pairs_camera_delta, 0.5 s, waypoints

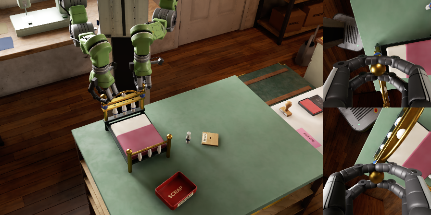R -233 -33 1385, -3 73 69, 87 36 -34, 0, tips 18 -9 130, 18 4 129, -18 6 130, -18 -6 130. L -83 -85 1447, -4 73 69, 27 67 -69, 0, tips 19 8 129, 18 -4 130, -18 -5 130, -18 8 130. Base. Camera 1117, 3 -73 -69

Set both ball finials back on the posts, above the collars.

R: position x=-1 y=+1 z=+0 rotation rx=-2.3 ry=+51.4 rz=+48.3 thumb thumb_x=+0 thumb_y=+8 thumb_z=-5 index index_x=+0 index_y=-12 index_z=-8 middle middle_x=+0 middle_y=-14 middle_z=-8 ring ring_x=+0 ring_y=+13 ring_z=-8 | L: position x=+2 y=+1 z=+0 rotation rx=-2.7 ry=+51.5 rz=+48.4 thumb thumb_x=+0 thumb_y=-7 thumb_z=-5 index index_x=+0 index_y=+13 index_z=-9 middle middle_x=+0 middle_y=+12 middle_z=-8 ring ring_x=+0 ring_y=-14 ring_z=-9 | base forward=+0 left=+0 turn_left=+0.0
